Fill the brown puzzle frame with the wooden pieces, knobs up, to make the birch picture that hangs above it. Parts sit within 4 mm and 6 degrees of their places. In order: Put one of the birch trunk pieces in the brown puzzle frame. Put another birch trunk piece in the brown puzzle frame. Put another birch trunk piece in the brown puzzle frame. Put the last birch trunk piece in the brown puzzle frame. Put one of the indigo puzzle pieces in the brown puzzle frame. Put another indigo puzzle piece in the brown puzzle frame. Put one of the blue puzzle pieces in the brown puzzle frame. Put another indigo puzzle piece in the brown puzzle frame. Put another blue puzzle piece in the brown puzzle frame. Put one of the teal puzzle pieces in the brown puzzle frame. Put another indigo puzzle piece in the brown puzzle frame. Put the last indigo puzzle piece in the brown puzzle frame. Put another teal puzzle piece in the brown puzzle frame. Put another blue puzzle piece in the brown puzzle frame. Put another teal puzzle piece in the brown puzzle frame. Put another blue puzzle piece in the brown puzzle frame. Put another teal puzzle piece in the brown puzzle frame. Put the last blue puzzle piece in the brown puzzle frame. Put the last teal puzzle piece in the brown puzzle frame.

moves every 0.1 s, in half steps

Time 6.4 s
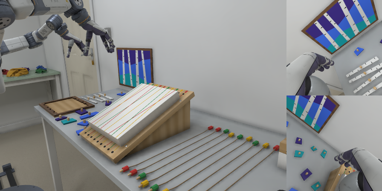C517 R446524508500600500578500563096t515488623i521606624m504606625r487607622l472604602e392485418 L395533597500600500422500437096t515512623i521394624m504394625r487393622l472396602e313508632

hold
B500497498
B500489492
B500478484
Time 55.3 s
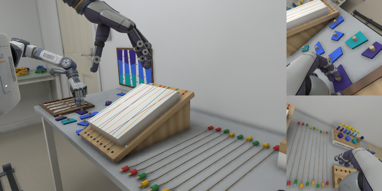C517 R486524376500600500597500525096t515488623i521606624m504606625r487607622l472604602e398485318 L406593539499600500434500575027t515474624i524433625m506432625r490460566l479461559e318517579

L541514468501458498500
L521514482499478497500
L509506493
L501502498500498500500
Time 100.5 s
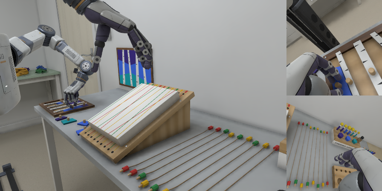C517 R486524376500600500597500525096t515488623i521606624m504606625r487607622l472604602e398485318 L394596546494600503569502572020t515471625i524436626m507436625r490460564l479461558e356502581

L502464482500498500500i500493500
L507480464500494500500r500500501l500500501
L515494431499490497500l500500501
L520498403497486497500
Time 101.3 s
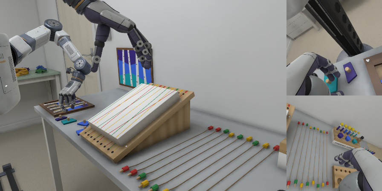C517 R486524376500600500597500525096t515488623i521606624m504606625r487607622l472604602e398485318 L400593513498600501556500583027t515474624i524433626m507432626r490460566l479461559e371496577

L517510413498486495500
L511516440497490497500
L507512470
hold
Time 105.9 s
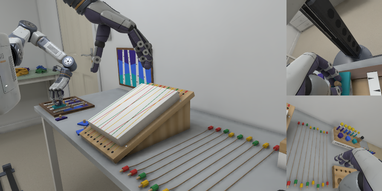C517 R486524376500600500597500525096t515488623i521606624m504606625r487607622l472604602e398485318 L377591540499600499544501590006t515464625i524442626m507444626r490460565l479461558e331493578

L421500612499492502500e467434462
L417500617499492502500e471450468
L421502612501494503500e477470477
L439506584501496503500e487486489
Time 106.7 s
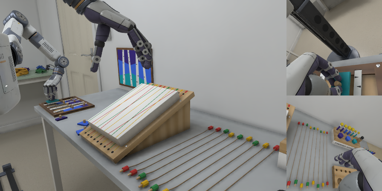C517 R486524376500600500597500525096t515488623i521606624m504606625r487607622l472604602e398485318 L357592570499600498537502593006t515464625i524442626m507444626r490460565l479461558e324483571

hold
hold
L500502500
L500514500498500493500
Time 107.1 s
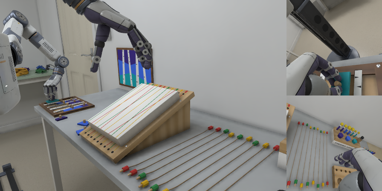C517 R486524376500600500597500525096t515488623i521606624m504606625r487607622l472604602e398485318 L357592569499600499537502593006t515464625i524442626m507444626r490460565l479461558e324483571

L500526500497500486500e482518504
L498526499498500487500e477524504
L498516499e482516502
L496508501e491510501
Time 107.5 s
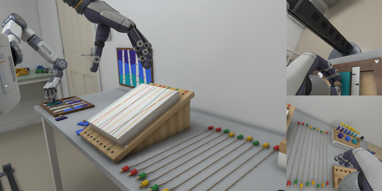C517 R486524376500600500597500525096t515488623i521606624m504606625r487607622l472604602e398485318 L357597569506600497537500593006t515464625i524442626m507444626r490460565l479461558e320486572

L496504501499500502500t501498499r500499499l500499499
L497504501500500506500
L503508499501500509500
L504510499503500510500
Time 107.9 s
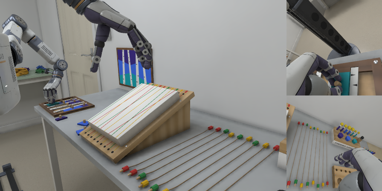C517 R486524376500600500597500525096t515488623i521606624m504606625r487607622l472604602e398485318 L356598569503600498537501593006t515464624i524442626m507444626r490459564l479460557e321488573

L504510499503500510500
L503508499
hold
hold
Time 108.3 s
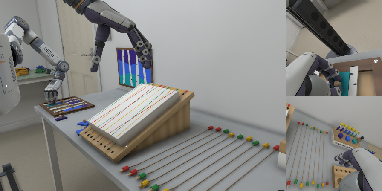C517 R486524376500600500597500525096t515488623i521606624m504606625r487607622l472604602e398485318 L357599569498600499537502593006t515464624i524442626m507444625r490459564l479460557e323490574

hold
Lt500499500m499500500
Lt500499500i500499500m500499500
L500500500t500502500i500498500m500498500
L500494500t500504500i500495500m501495500
L500476500t500511500i500491500m500489500r500500501l500500501
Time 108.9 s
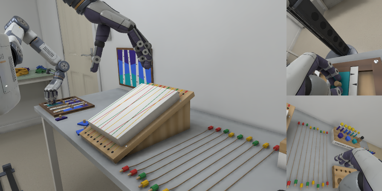C517 R486524376500600500597500525096t515488623i521606624m504606625r487607622l472604602e398485318 L357599569498600499537502593012t515467624i524439626m507441625r490459564l479460557e322489574

L501458496500502500500t500508500
L510464484500510500500r500500502
L522480463500520500500l500501501
L542494430500536500500
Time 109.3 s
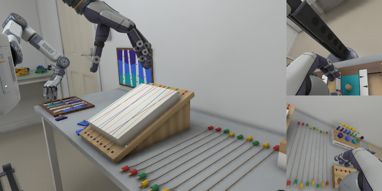C517 R486524376500600500597500525096t515488623i521606624m504606625r487607622l472604602e398485318 L359593565498600499546501589026t515473624i524433626m506433625r490459565l479461559e322486572

L560500400500552500500e531542531
L567500386498560499500r500501501l500500501e537578543
L567502386498560499500e538630552
L556500403498550499500e529676544
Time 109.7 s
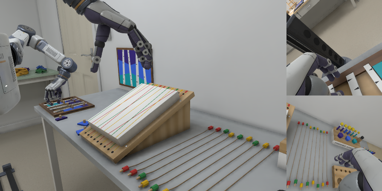C517 R486524376500600500597500524096t515488623i521606624m504606625r487607622l472604602e398485318 L372593543498600499577502564026t515474624i524432626m506432625r490460566l478461560e328501580

L545500423501540498500
L540500438501534498500e532718501
L541502434501534498500e564700483
L547502423498540499500e602664471
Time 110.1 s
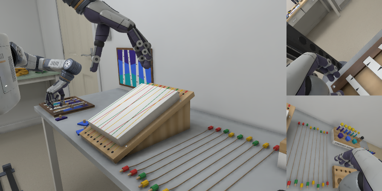C517 R485524376500600500597500525096t515488623i521606624m504606625r487607622l472604602e398485318 L380593529499600500590500544026t515474624i524432626m506432625r490460567l478461560e335542581

L554500411500546500500e639614470
L550504416500544500500e641566470
L538512437501534498500e611530475
L523514461500520500500e566516482
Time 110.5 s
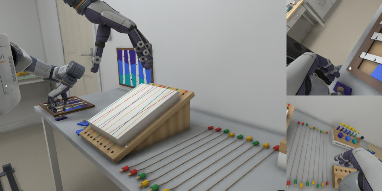C517 R486524376500600500597500525096t515488623i521606624m504606625r487607622l472604602e398485318 L389594515500600501598500518026t515474624i524432626m506432625r490460567l478461560e361558575

L511508483e529506491
L502502494498502499500
L500502500
hold
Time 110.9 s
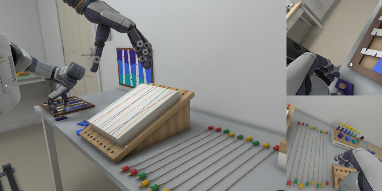C517 R486524376500600500597500525096t515488623i521606624m504606625r487607622l472604602e398485318 L389595513500600500599500516026t515474624i524432626m506432625r490460567l478461560e364559574

L500500500500500500500
hold
L500502500t500495500i500506500m500505500
L500514500e499494504
L498526499t500495500i500506500m500505500e500488506
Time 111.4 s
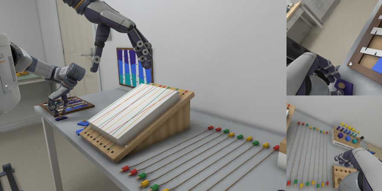C517 R486524376500600500597500525096t515488623i521606624m504606625r487607622l472604602e398485318 L389597513500600500599500516018t515470624i524437626m506437625r490460567l478461560e364559574

L498530499t500500499i500502500m500501500e500488506
L500524500t500499499i500502499m500501499r500500499l501500499e501490504
L500512500t500498500i500501500m500502500l501500500
Lt500499500i500502499m500501499l500500499
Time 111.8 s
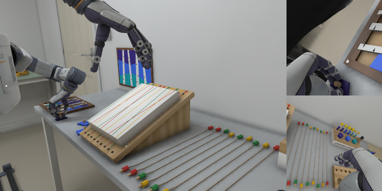C517 R486524376500600500597500525096t515488623i521606624m504606625r487607622l472604602e398485318 L389601513500600500599500516014t515468624i524440625m506439625r490460566l479461559e364557575

Li500501500m500501500r500499499l500500499
L500500500r500499498
Ll500500499
Lt500497500i500504500m500504500r500500501l500500501
hold
Li500505500m500504500
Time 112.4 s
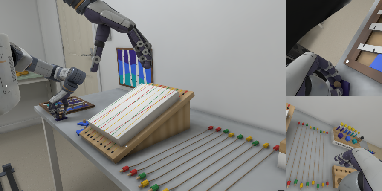C517 R486524376500600500597500525096t515488623i521606624m504606625r487607622l472604602e398485318 L389601513500600500599500516009t515466624i524443625m506442625r491460565l479461559e364557575

Lt500497500i500505500m500504500
Li500505500m500504500
Lt500502501i500501500m500505501
Lt500499500m500500499
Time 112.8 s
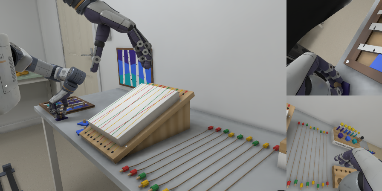C517 R486524376500600500597500525096t515488623i521606624m504606625r487607622l472604602e398485318 L389600513500600500599500516005t515466624i524447626m506445626r491459566l479461559e364557575

Li499500499m500499499r500500499l500500499
L500490500r500500498
L500468500l500500498e512474509
L500452500e517458512
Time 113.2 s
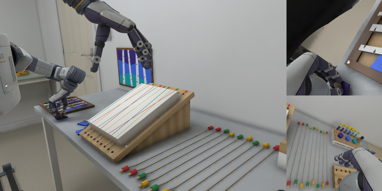C517 R486524376500600500597500525096t515488623i521606624m504606625r487607622l472604602e398485318 L389599513500600500599500516007t515466624i524446625m506444625r491459565l479461559e365555576

L502452501e519452513
L500468500e512468509
hold
L500496500
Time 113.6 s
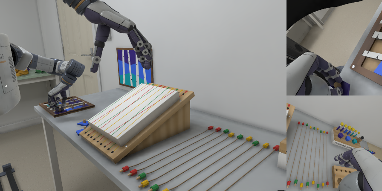C517 R486524376500600500597500525096t515488623i521606624m504606625r487607622l472604602e398485318 L389591513500600500599500516007t515466624i524446625m507444625r491460564l478461557e367548578

hold
hold
L501500509500486500500
L503500520500468500500
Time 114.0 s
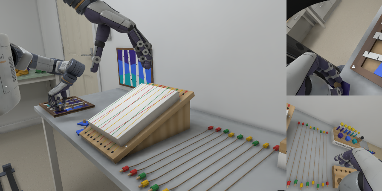C517 R486524376500600500597500525096t515488623i521606624m504606625r487607622l472604602e398485318 L389591514500600500598500522007t515466624i524446625m507444625r491460564l478461557e367548578

L505500538500438500500
L507502551500414500500
L510500559500400500500
L512500562500398500500
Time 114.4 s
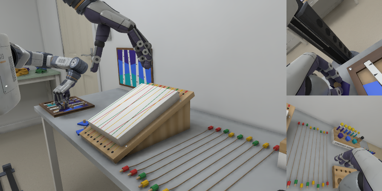C517 R486524376500600500597500525096t515488623i521606624m504606625r487607622l472604602e398485318 L391591524499600500569500572007t515466624i524446625m506444625r491460564l478461557e348538583

L512500562500400500500
L510500561500398500500
L510500561498398499500
L509500563498398499500
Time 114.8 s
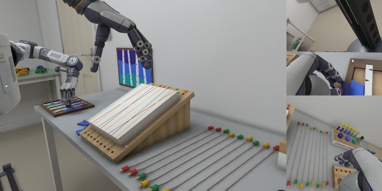C517 R486524376500600500597500525096t515488623i521606624m504606625r487607622l472604602e398485318 L393591536499600499506501600006t515466624i524446625m506444625r491460564l478461557e327520582

L509500563500398500500e424420470
L510500561500398500500e431432466
L510498559501398498500
L510500559501398498500
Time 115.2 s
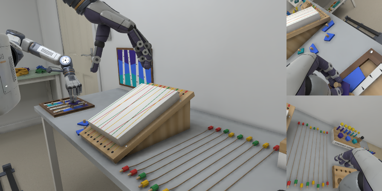C517 R486524376500600500597500525096t515488623i521606624m504606625r487607622l472604602e398485318 L395591549499600499440501580006t515466624i524446625m506444625r491460564l478461557e314506576

L510500559501398498500
L511500557501402498500
L509498546499422497500
L505500532501446498500
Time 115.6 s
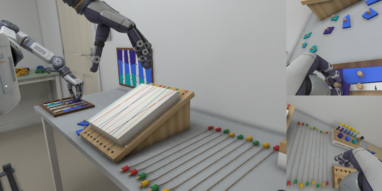C517 R486524376500600500597500525096t515488623i521606624m504606625r487607622l472604602e398485318 L397591558501600498407501536006t515466624i524446625m507444625r491460564l478461557e310494571

L504500525501456498500
L504500523500460500500
L504500523500460500500
L505504521500462500500
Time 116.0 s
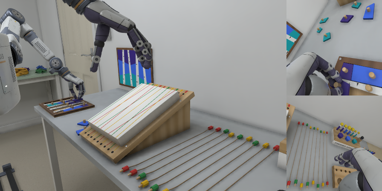C517 R486524376500600500597500525096t515488623i521606624m504606625r487607622l472604602e398485318 L398591564502600499400502504006t515466624i524446625m506444625r491460564l478461557e321480569

L506510519500466500500
L504510512500478500500
hold
L497500501501498498500
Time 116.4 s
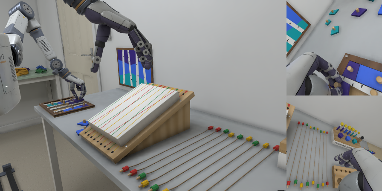C517 R486524376500600500597500525096t515488623i521606624m504606625r487607622l472604602e398485318 L399592566502600499400502491006t515466624i524446625m507444625r491460564l478461557e336472567

hold
hold
hold
L499514504489498500500
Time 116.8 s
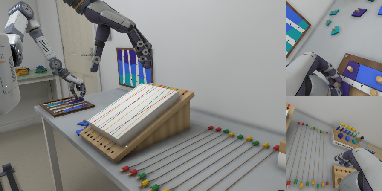C517 R486524376500600500597500525096t515488623i521606624m504606625r487607622l472604602e398485318 L399592566502600499400502491006t515466624i524446625m507444625r491460564l478461557e335472567

L496526505481498499500
L499528504484498498500
L499518504
L501508504
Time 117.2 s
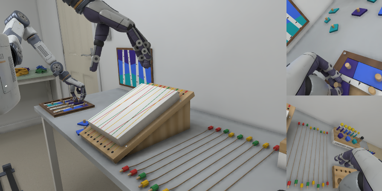C517 R485524376500600500597500525096t515488623i521606624m504606625r487607622l472604602e398485318 L398597567503599490401502489006t515466624i524446625m507444625r491460564l478461557e326483572

L503502503504500501500
L501502503510500502500
L501508498516500504500
L503512492516502504500
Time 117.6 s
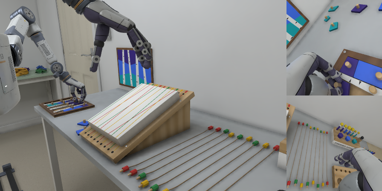C517 R485524376500600500597500525096t515488623i521606624m504606625r487607622l472604602e398485318 L398598567501600497401501489006t515466624i524446625m507444625r491460564l478461557e335478571

L503512492514502503500
L501508496
hold
hold
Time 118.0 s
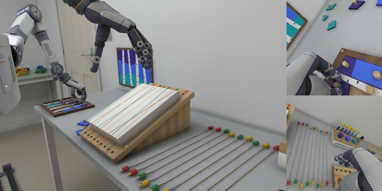C517 R486524376500600500597500525096t515488623i521606624m504606625r487607622l472604602e398485318 L398599566501600502400501490006t515466624i524446625m507444625r491460564l478461557e345475570

L500500500
hold
Lt500499500
L500502500t500499500i500499500
Lt500502500i500498500m500498500
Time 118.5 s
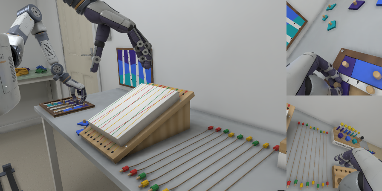C517 R486524376500600500597500525096t515488623i521606624m504606625r487607622l472604602e398485318 L399599566501600501400501490007t515466625i524445625m506444625r491460564l478461557e345475570

L500500500t500505500i500495500m500495500
L500488500t500510500i500488500m500489500r500500501l500500501
L500474500
L500450500t500504499r500500502l500500502
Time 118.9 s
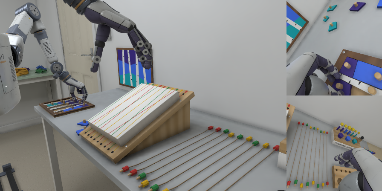C517 R486524376500600500597500525096t515488623i521606624m504606625r487607622l472604602e398485318 L399596566501600501400501490026t515475625i524434625m507433625r491460565l478461558e344474569

L500424500t500500499
L501400496t500499500
L505386493
L509384486
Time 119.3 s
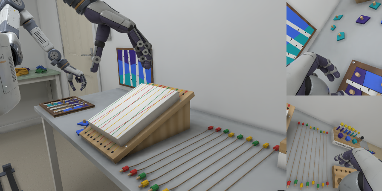C517 R486524376500600500597500525096t515488623i521606624m504606625r487607622l472604602e398485318 L399576565501600502400501490027t515474624i524433625m507432625r491460566l478461559e329464558

L516386480
L516410480e443482452
L510454489e477488475
Le496496494
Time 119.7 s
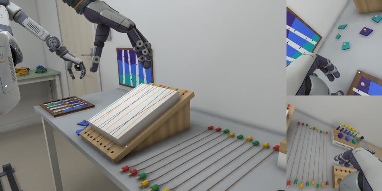C517 R486524376500600500597500525096t515488623i521606624m504606625r487607622l472604602e398485318 L401562562501600502400501490027t515474624i524433625m507432625r491460566l478461559e317460549

L502502501
hold
hold
hold
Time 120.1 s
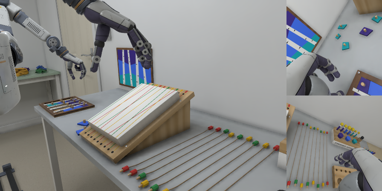C517 R486524376500600500597500525096t515488623i521606624m504606625r487607622l472604602e398485318 L401562562501600501400501490027t515474624i524433625m507432625r491460566l478461559e317460549

L501504498497500501500
L501510496494500500500e491518518
L502514494491500501500e484530526
L502518494489500500500e481540534
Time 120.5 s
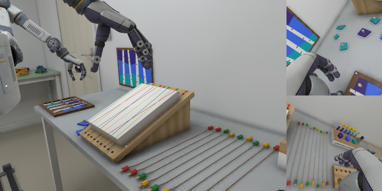C517 R486524376500600500597500525096t515488623i521606624m504606625r487607622l472604602e398485318 L402564561500600497400500490027t515474624i524433625m507432625r491460566l478461559e315463552

L505522491487500502500e482550538
L509528488484502503500e483560547
L512534485484504503500e486570550
L516536485484504503500e489580553
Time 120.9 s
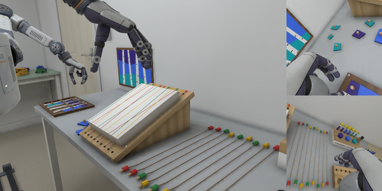C517 R486524376500600500597500525096t515488623i521606624m504606625r487607622l472604602e398485318 L403569559499599488400498492027t515474624i524433625m507432625r491460566l478461559e312475560

L519538482485504505500e495588556
L526542480485504507500e504600559
L534544478486504508500e516604557
L541546475491504507500e530606553
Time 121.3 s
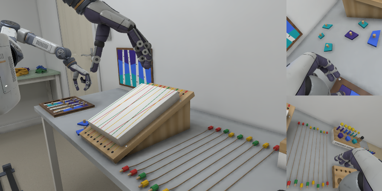C517 R486524376500600500597500525096t515488623i521606624m504606625r487607622l472604602e398485318 L409578554493597477400492495027t515474624i524433625m507432625r491460566l478461559e312494572

L551544472495504507500e542608549
L558540468497504508500e554608545
L567536467500502506500e567606539
L574528465504502506500
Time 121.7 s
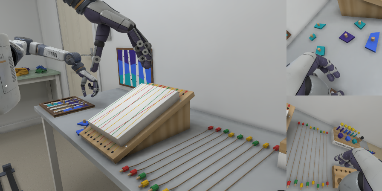C517 R486524376500600500597500525096t515488623i521606624m504606625r487607622l472604602e398485318 L421586548488596476401487498027t515474624i524433625m507432625r491460566l478461559e323515581

L579522463508500503500
L584516462510498502500e599576515
L587506459513498500500
L587496459514496497500
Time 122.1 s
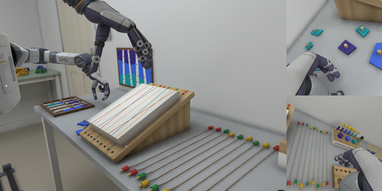C517 R486524376500600500597500525096t515488623i521606624m504606625r487607622l472604602e398485318 L437588540487598482401486496027t515474624i524433625m507432625r491460566l478461559e342531584

L583490458515494495500e603544493
L581484459515492493500e598532489
L576478460515494493500e595524484
L568476461514494492500e583520481
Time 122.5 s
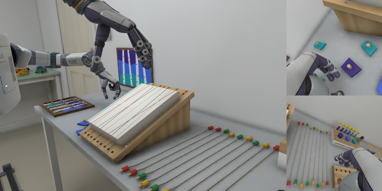C517 R486524376500600500597500525096t515488623i521606624m504606625r487607622l472604602e398485318 L453585532492599492401491490027t515474624i524433625m507432625r491460566l478461559e362538582

L558474464512494490500e573510480
L550474469512492490500e562506482
L541476475510494491500e553500483
L531482479506496494500
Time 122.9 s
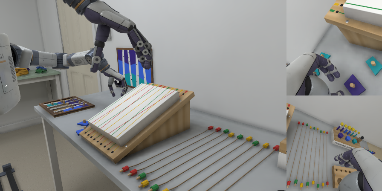C517 R486524376500600500597500525096t515488623i521606624m504606625r487607622l472604602e398485318 L462580527498600498401498486027t515474624i524433625m507432625r491460566l478461559e375540578

L521488484504498495500
L511494493
L503496497
hold
